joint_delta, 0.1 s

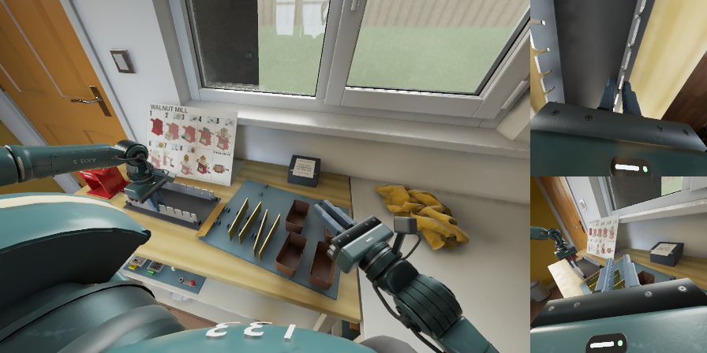R joints 29 29 -58 123 -163 22 -155, 409 81 1006, 49 87 -1, 87 -49 -1, 16. L joints 71 99 -94 96 -90 67 -80, 295 576 842, 0 0 -100, -97 -22 0, 14. Torso joints 385. Base. Head 31 39. Camera 103 44 1324, 67 40 -63, 51 -86 0

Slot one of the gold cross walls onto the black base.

L503504506503501509499500 E499500
